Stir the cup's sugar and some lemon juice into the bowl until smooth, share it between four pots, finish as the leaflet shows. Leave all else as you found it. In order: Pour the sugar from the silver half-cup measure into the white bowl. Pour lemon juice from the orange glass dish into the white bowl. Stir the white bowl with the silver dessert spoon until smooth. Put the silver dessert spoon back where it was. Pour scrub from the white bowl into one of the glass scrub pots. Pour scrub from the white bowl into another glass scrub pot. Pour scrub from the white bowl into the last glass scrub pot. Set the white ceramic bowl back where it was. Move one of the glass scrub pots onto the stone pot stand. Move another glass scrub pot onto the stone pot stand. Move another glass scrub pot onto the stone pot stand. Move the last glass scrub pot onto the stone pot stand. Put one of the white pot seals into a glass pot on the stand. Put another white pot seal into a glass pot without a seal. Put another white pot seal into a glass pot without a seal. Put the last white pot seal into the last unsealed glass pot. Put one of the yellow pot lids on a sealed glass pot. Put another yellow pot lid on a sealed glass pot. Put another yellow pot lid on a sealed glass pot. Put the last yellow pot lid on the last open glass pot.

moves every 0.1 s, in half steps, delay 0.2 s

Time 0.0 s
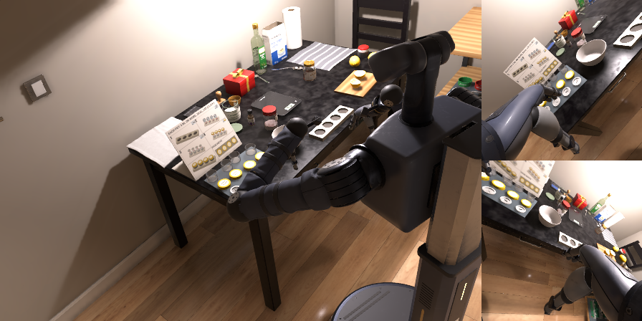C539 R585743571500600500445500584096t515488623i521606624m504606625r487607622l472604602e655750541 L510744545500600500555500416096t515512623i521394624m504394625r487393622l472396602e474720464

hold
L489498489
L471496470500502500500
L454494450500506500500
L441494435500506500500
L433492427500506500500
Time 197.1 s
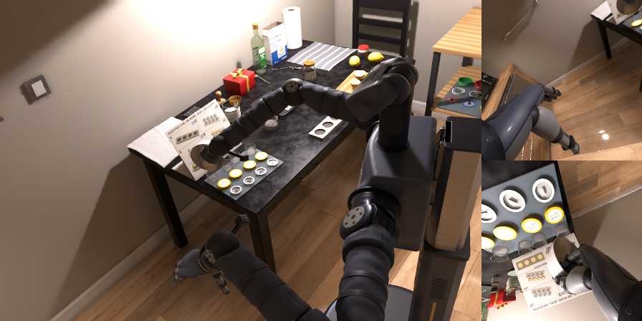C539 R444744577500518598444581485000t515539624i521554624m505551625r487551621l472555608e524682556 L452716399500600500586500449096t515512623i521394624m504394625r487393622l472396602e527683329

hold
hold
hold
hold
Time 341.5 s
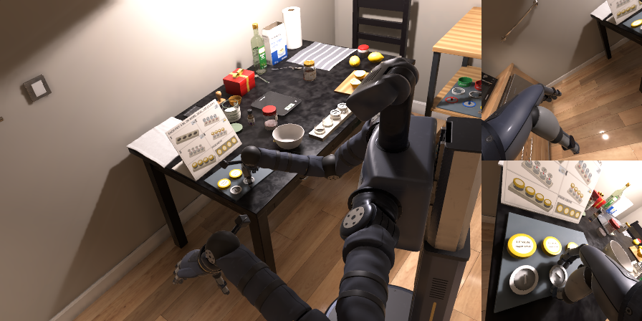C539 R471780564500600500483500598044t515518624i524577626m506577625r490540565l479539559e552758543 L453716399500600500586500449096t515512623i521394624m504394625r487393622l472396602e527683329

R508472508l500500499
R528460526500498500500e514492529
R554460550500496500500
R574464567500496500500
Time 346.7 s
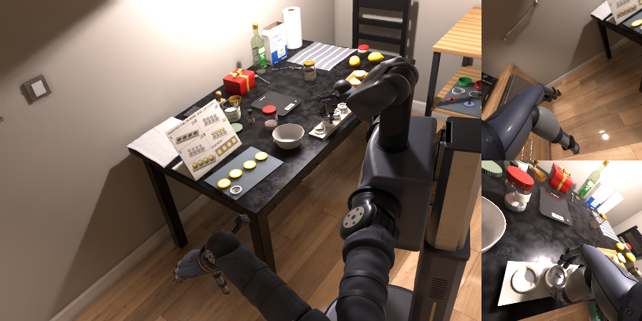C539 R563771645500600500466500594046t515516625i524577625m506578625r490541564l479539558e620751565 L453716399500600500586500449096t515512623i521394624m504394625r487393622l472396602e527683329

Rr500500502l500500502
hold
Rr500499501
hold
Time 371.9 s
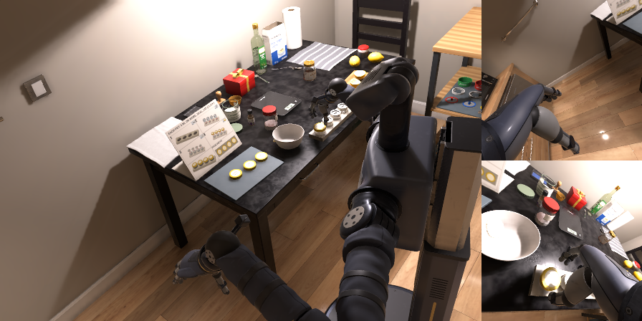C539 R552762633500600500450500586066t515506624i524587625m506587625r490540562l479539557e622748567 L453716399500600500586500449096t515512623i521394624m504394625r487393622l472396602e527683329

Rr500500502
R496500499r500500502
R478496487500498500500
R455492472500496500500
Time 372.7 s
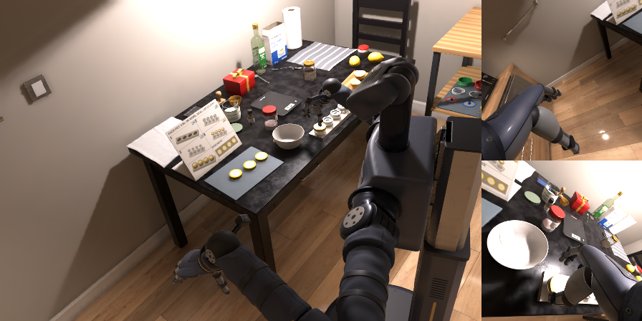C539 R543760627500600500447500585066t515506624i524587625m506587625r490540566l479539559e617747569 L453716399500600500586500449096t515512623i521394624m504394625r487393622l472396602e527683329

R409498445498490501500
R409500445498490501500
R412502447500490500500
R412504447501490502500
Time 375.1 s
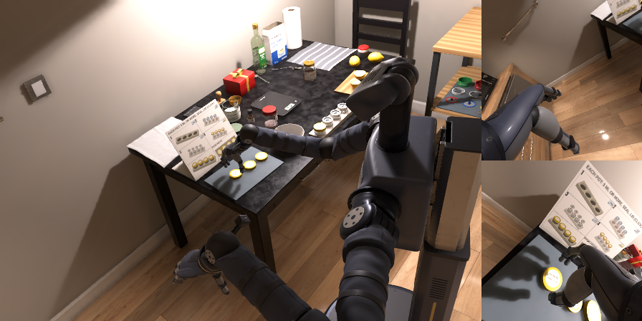C539 R457773577500600500424500564066t515506624i524587625m506587625r490540566l479539559e552749558 L452716399500600500586500449096t515512623i521394624m504394625r487393622l472396602e527683329

R500526500
R500518500
R500510500
hold
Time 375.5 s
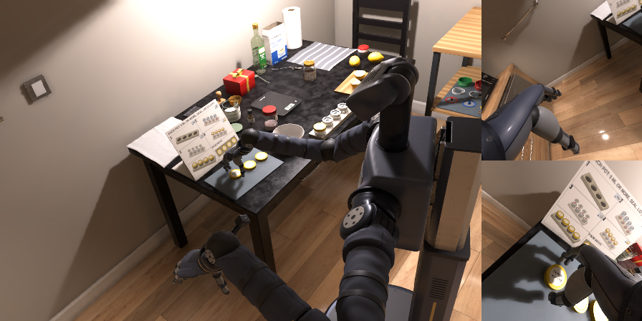C539 R457778577500600500424500564066t515506624i524587625m506587625r490540566l479539559e553751557 L452716399500600500586500449096t515512623i521394624m504394625r487393622l472396602e527683329

hold
hold
Rt500509500i500491500m500492500
Rt500513500i500487500m500488500
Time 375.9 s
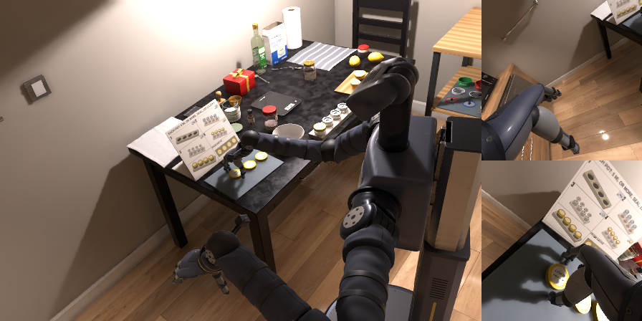C539 R457780577500600500424500564066t515506624i524587625m506587625r490540566l479539559e554751557 L453716399500600500586500449096t515512623i521394624m504394625r487393622l472396602e527683329

Rt500513500i500488500m500488500
Rt500501500i499500500m500501500
Rt501509499i499498499m500499499r500500499l500500499
Rt502518497i499493499m500495498r500500497l501500497
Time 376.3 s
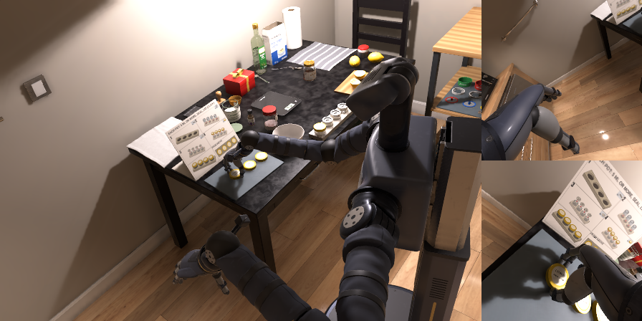C539 R457780577500600500424500564050t515513624i524578625m506578625r490540566l479539559e554751557 L453716399500600500586500449096t515512623i521394624m504394625r487393622l472396602e527683329

Rt502522496i499489499m500491498
Rm500491498r500500497
Rt501522496i499485498m500488498r500500497l501500498
Rl500500498
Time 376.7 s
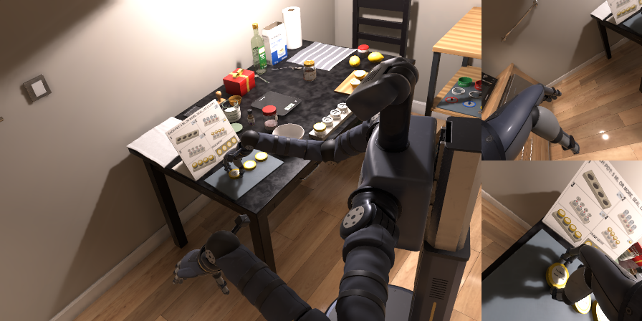C539 R457780577500600500424500564049t515516624i524580625m506580625r490540563l479539557e554751557 L453716399500600500586500449096t515512623i521394624m504394625r487393622l472396602e527683329

Rr500500497l500500498
Rr500500497l500500498
R502488501
R505470503t502523496i498487498r500501498l500501498
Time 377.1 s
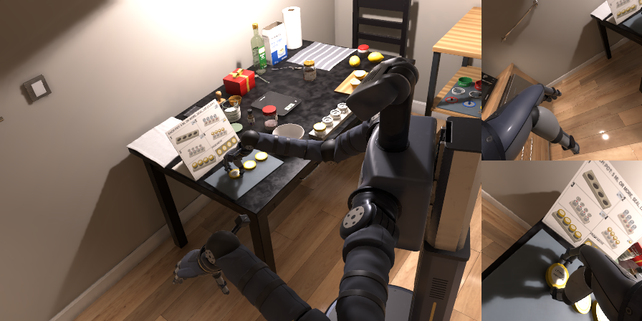C539 R457780577500600500424500564048t515516624i524579625m506578625r491540561l479539555e554751557 L453716399500600500586500449096t515512623i521394624m504394625r487393622l472396602e527683329

R523454515500502500500
R550448532500506500500e532494535
R572454547500508500500r499501499l500501499e553496544
R583466555500508500500
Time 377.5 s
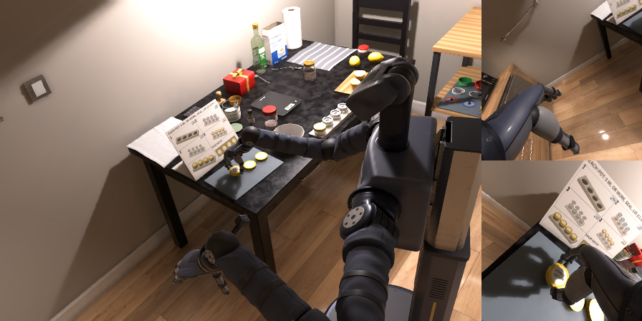C539 R459774578500600500424500565048t515515624i524579625m506578625r491540558l479540552e554750558 L452716399500600500586500449096t515512623i521394624m504394625r487393622l472396602e527683329

R588474558500508500500
R588476558499508498500i499487498r500501499l500501499
R587474556499508498500
R587474556498508501500
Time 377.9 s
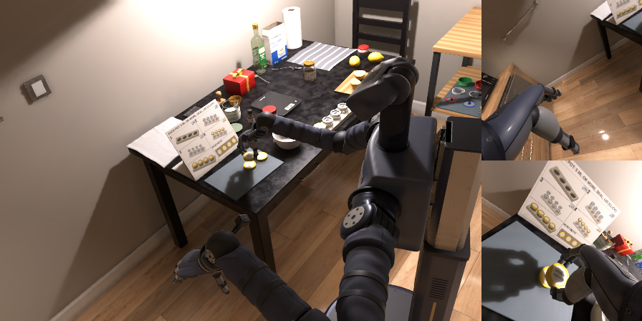C539 R476766589499600500428499569048t515515624i524579625m506578625r490541557l478541552e568750567 L453716399500600500586500448096t515512623i521394624m504394625r487393622l472396602e527683329

R588476558498508501500r500502499
R588480559499508498500
R588486559499508498500
R588492558499508498500
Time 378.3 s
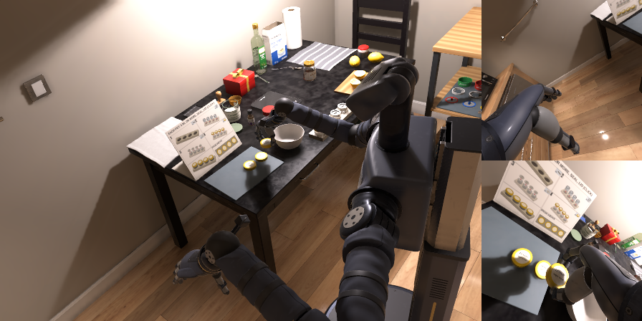C539 R497760603499600500433500574048t515515624i524578625m506578625r490543556l478542551e588747575 L453716399500600500586500449096t515512623i521394624m504394625r487393622l472396602e527683329

R588498558500508500500
R588500559500510500500
R590500559500510500500
R590500559501508498500
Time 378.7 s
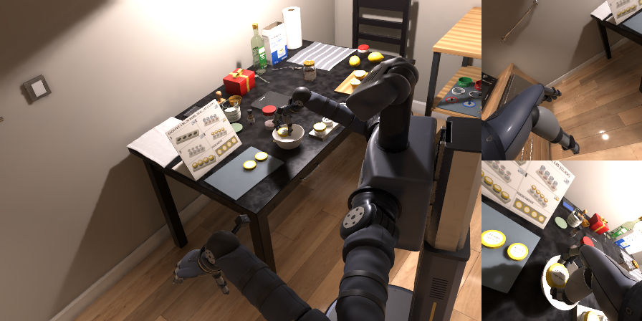C539 R517758616499600500438500578048t515515624i524578625m506578625r490543556l478542551e604745576 L453716399500600500586500449096t515512623i521394624m504394625r487393622l472396602e527683329

R588502558501508498500
R588506558499508498500
R588510558500508500500
R590514559500510500500
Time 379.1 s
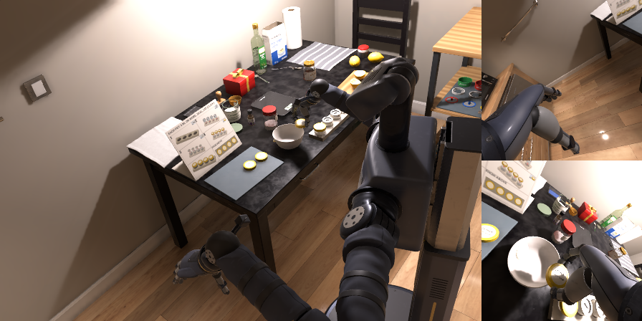C539 R534758627500600500442500582048t515515624i524578625m506578625r490543556l478542551e614744574 L453716399500600500586500449096t515512623i521394624m504394625r487393622l472396602e527683329

R588518558500510500500
R585524556501508498500
R565528543501506498500
R535530524
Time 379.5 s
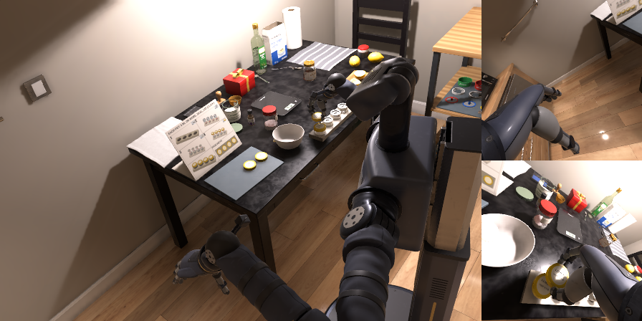C539 R553761639499600499448500585048t515515624i524578625m506578625r490543556l478542551e622744570 L453716399500600500586500449096t515512623i521394624m504394625r487393622l472396602e527683329

R512524507
R502512501
hold
hold
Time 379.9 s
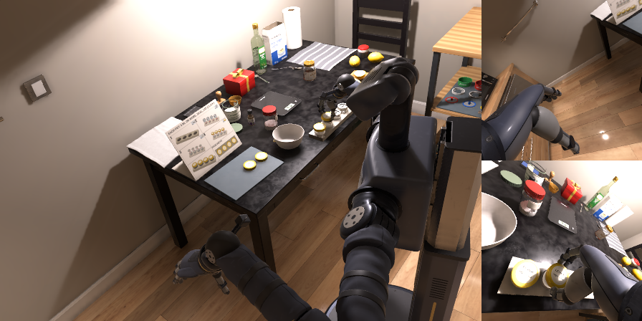C539 R563767645500600500450500587048t515515624i524578625m506578625r490543556l478542551e624746568 L453716399500600500586500449096t515512623i521394624m504394625r487393622l472396602e527683329

R497498503493500496500
R496498507488500493500
R494502510485500491500
R496506507485500491500
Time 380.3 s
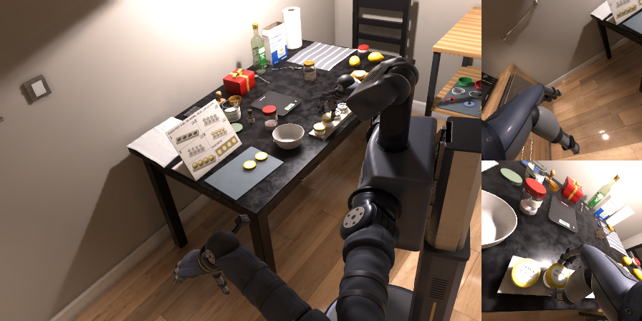C539 R563768645501600498450503587048t515515624i524578625m506578625r490543556l478542551e624745569 L453716399500600500586500449096t515512623i521394624m504394625r487393622l472396602e527683329

R497508505488500493500
R500508500
R503506495
R506504490
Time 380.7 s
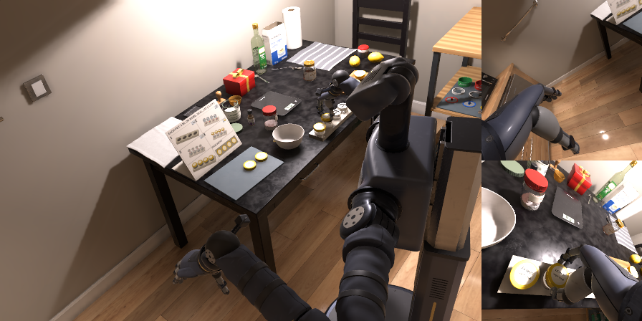C539 R562769647507599487451515586048t515515624i524578625m506578625r490543556l478542551e620740574 L453716399500600500586500449096t515512623i521394624m504394625r487393622l472396602e527683329

R506502490508502506500
R504502493517500510500
R501506498519500509500
R500506500515500509500
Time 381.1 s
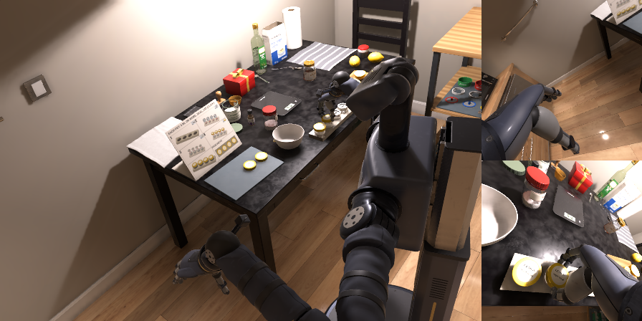C539 R563770645506599489451512586048t515515624i524578625m506578625r490543556l478542551e622742572 L453716399500600500586500449096t515512623i521394624m504394625r487393622l472396602e527683329

R500510500
R500514500502500501500
R500516500
R500516500
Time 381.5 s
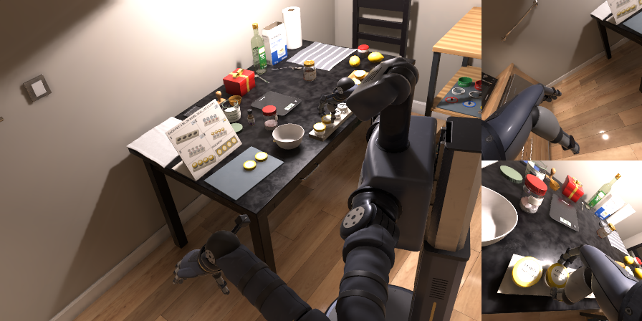C539 R563771645500600500450500587048t515515624i524578625m506578625r490543556l478542551e624747567 L453716399500600500586500449096t515512623i521394624m504394625r487393622l472396602e527683329

hold
hold
hold
R500506500t501512498i499494499m500495499
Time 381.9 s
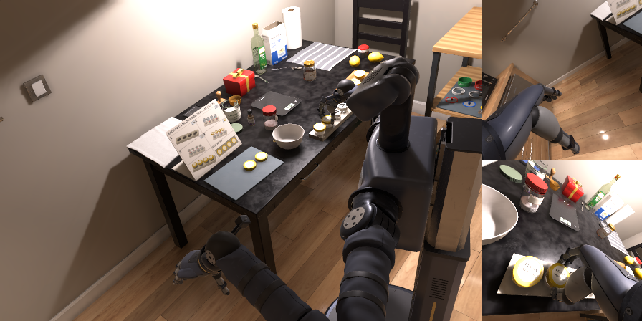C539 R563772645500600501450499587048t515515624i524578625m506578625r490543556l478542551e624747566 L453716398500600500586500449096t515512623i521394624m504394625r487393622l472396602e527683329

R500500500t500501500i500500501m500500501
R500500500t500498500i500501500m500501500
R500498500t500498500i500503500m500503500
R500488500t500497500i500504500m500504500
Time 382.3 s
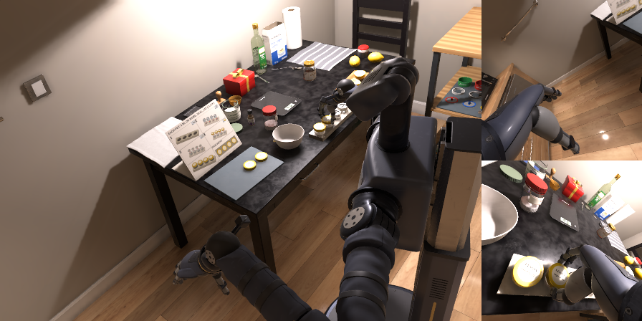C539 R563772645500600500450500587050t515514624i524579626m506579625r490543556l478542551e624747566 L453716399500600500586500449096t515512623i521394624m504394625r487393622l472396602e527683329

R500476500t500493500i500508500m500508500r500499502l500499501
R500464500r500496504l501497503
R499458498r500499505l500499504
R500462500i499501500r500499503l500499503
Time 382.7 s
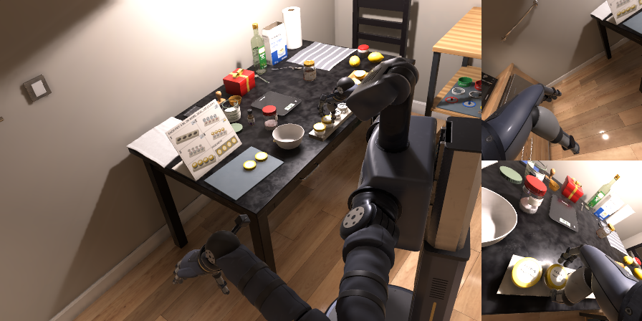C539 R563769645500600500450500587058t515510624i524583626m506583625r490543556l478542551e624746567 L453716399500600500586500449096t515512623i521394624m504394625r487393622l472396602e527683329

R500474500r500500506l500500506
R500488500
Rr500499505
Rt500501500r500500502
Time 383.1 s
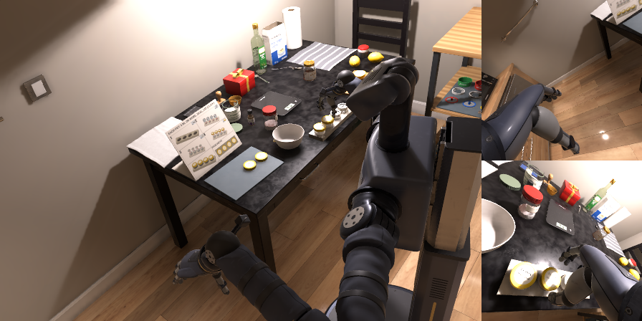C539 R563762645500600500450500587067t515506624i524588625m506587625r490541561l478540556e624744569 L453716399500600500586500449096t515512623i521394624m504394625r487393622l472396602e527683329

hold
Rt500505500i500496500m500496500
R500504500t500512500i500488500m500488500
R500508500t500512500m500488500
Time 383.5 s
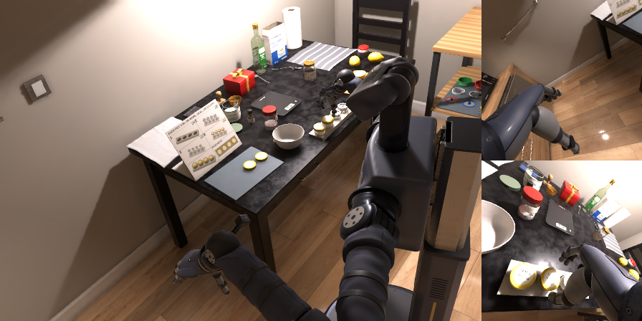C539 R563762645500600500450500587066t515506624i523587625m506587625r490540566l478540559e624744570 L453716399500600500586500449096t515512623i521394624m504394625r487393622l472396602e527683329

R500510500t500511500i500488500m500488500
R500510500t500510500i500488500m500488500
R500510500t500509500i500495500m500495500
R500510500t500508500i500494500m500495500
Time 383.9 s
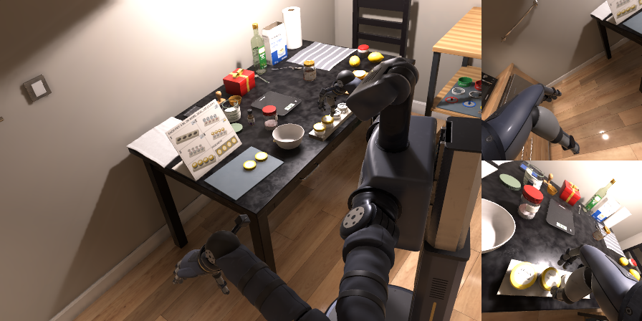C539 R562763645500600500450500587042t515518624i523575626m506575625r490540566l478540559e624744569 L453716399500600500586500449096t515512623i521394624m504394625r487393622l472396602e527683329

R500508500t500503500m500497500
R500508500i500498500m500499500
R501510502t501507498i500495499m500495499r500500499l501500499
R501510502t500503499i500498499m500499499r499500500l501500500
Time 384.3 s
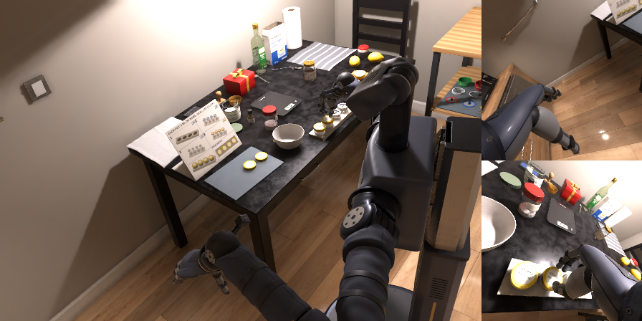C539 R562765645500600500450500587025t515527624i523567626m506567625r490540566l478540559e624745569 L453716399500600500586500449096t515512623i521394624m504394625r487393622l472396602e527683329

R500506500t501507498i500496499m500496499r500500498l501500499
R499504498t500497501i500502501m500501501r500500501l500499501
R500504500i500502501
R500504500r500500501l500500501
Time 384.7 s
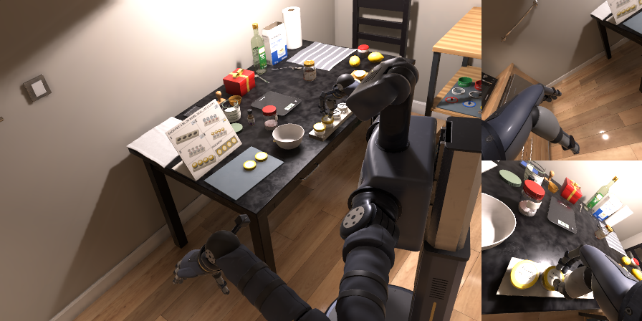C539 R562767646500600500450500587017t515532623i523563625m506564624r490540565l479540559e624746568 L453716399500600500586500449096t515512623i521394624m504394625r487393622l472396602e527683329

hold
hold
hold
R500502500
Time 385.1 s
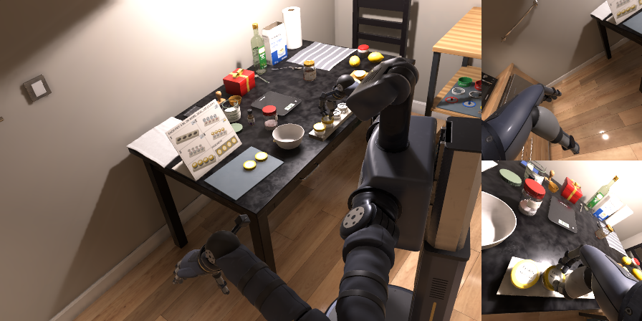C539 R562768646500600500450500587022t515529624i523565626m506565625r490540566l479539560e624746568 L453716399500600500586500449096t515512623i521394624m504394625r487393622l472396602e527683329

R500506500
R500508500
R500510500
R500510500
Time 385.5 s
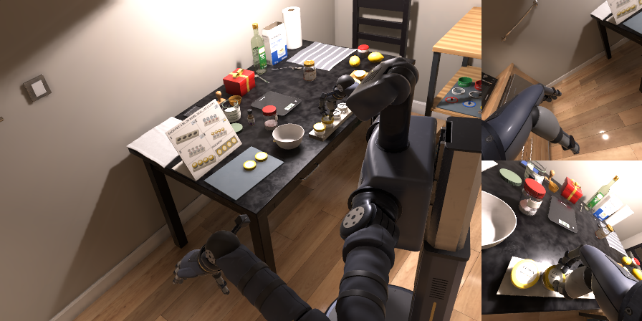C539 R562768646500600500450500587022t515528624i523565626m506565625r490540566l479539560e624746568 L453716399500600500586500449096t515512623i521394624m504394625r487393622l472396602e527683329

R500514500m500501500
R500518500
R500520500
R500524500
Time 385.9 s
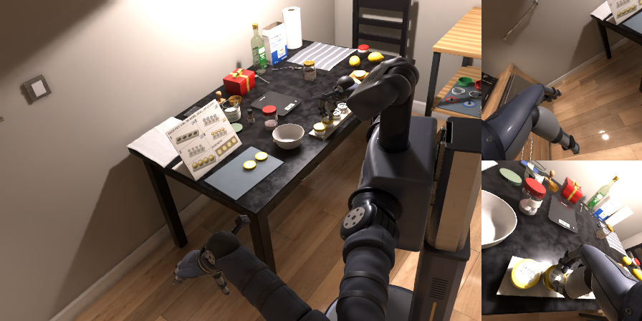C539 R562769646500600500450499587022t515528624i523565625m506565625r490540566l479539560e624746567 L453716398500600500586500449096t515512623i521394624m504394625r487393622l472396602e527683329

R500526500t500501500i501501500
Rm501501500
R502522501i501502500
R502516501
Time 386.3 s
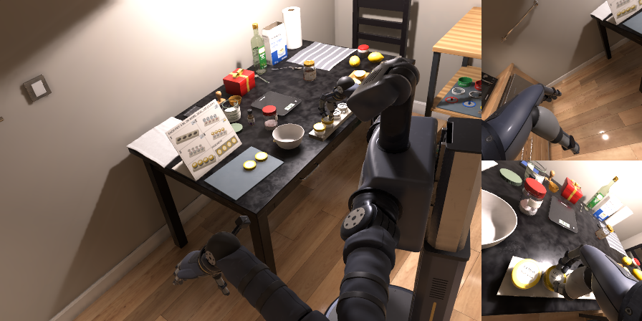C539 R562769645500600501450499587022t514528624i523564625m506565625r490540566l479539560e624747567 L453716398500600500586500449096t515512623i521394624m504394625r487393622l472396602e527683329

R502512501
R501506502t501500501
R500502500m499501501
R500496500i499501500m499500500
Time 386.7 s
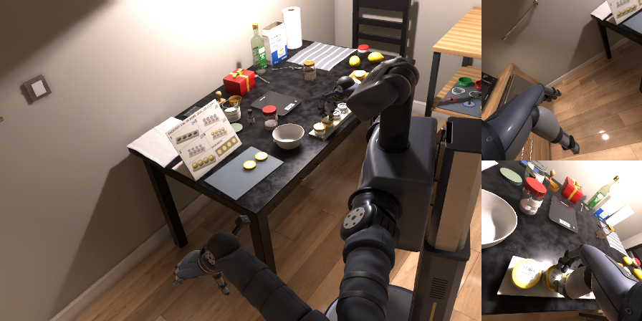C539 R562769645500600500450500587022t515529624i524565625m507566625r490540566l479539560e624746568 L453716398500600500586500449096t515512623i521394624m504394625r487393622l472396602e527683329

R500492500i499500500
R500488500i499499500
R500488500i500499500
R500488500
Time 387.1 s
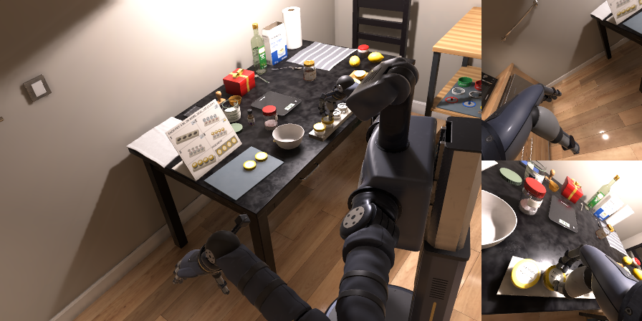C539 R562768646500600499450501587023t515528625i524566625m506566625r490540566l479539560e624746568 L453716399500600500586500449096t515512623i521394624m504394625r487393622l472396602e527683329

R500488500t500500499
R500488500
R500488500
R500488500
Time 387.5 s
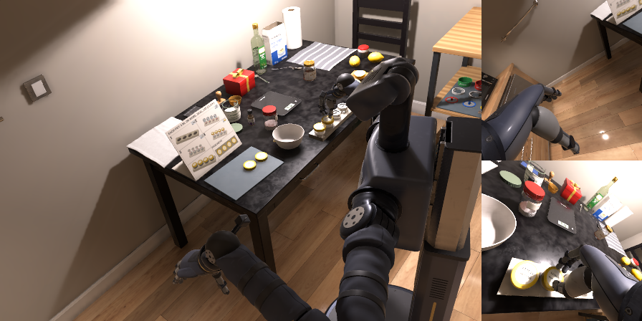C539 R562766645500600500450500587022t515528625i524565625m506566625r490540566l479539560e624745568 L453716399500600500586500449096t515512623i521394624m504394625r487393622l472396602e527683329

R500488500
R500490500
R500490500
R500492500
